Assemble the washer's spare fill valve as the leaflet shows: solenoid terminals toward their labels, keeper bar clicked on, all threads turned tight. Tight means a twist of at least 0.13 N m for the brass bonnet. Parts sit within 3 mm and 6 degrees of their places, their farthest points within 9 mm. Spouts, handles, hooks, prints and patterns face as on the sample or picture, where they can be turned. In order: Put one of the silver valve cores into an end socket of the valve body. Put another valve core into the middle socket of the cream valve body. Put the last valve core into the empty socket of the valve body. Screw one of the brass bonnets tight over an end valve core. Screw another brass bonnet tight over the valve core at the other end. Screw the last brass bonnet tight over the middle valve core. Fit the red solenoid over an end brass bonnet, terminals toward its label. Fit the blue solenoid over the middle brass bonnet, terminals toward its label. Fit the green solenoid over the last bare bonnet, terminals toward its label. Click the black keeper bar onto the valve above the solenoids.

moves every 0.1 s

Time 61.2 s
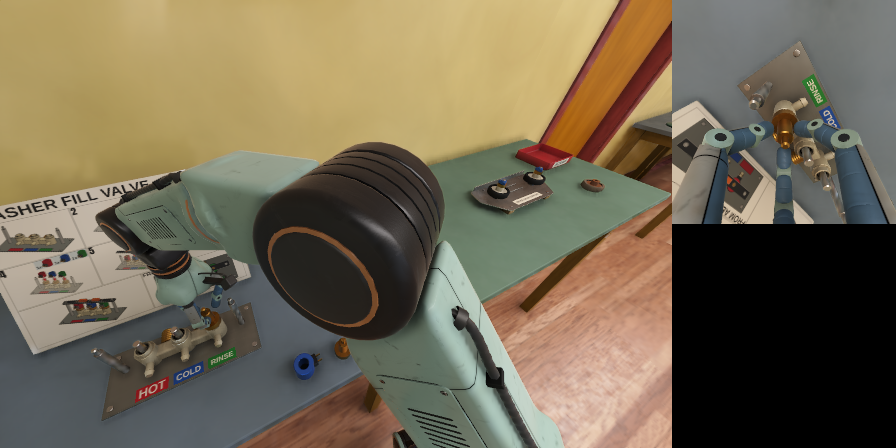C541 R432620311501600499450500413028t500478646i519511646m480511647e505528276

R500500500500445500500
R500500500499445500500
R500500500499445501500
R500500500500445501500
R500500500500445501500
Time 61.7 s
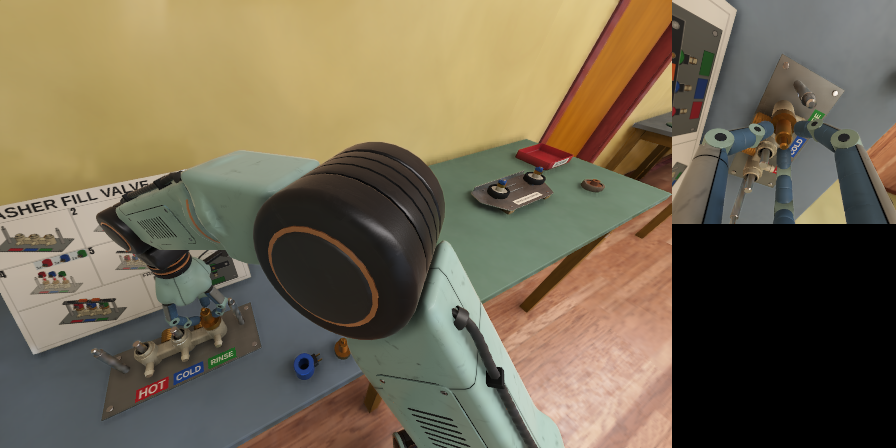C541 R432620310501600499550498413028t500478646i519511646m480511647e505528276

R500500500500449500500t500504500i496498500m505497499
R500501500500469500500m505497499
R500502500500489500500t500504500i496498500m505498500
Rt500504500i496498500m504498500
R500500500500504500500t500504500i496498500m499501500
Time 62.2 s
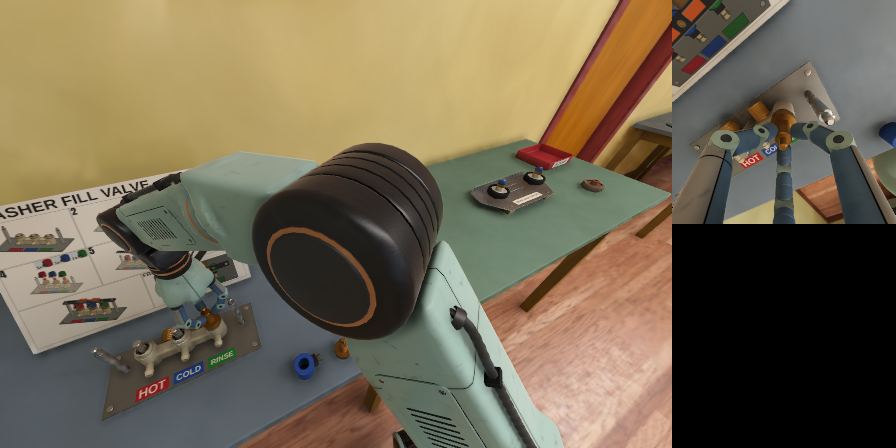C541 R432621311501600499579498438018t500483646i514508647m485509647e505528276

R500500500500523500500t500499500i496498500
R501500500500542500500t500501499i498499499m503498499
R501500500500550500500t500505497i493496496m509494496
R500500500500551499500t500510496i488494493m514491493
R499500500500551499500t500512495i486493491m516489491
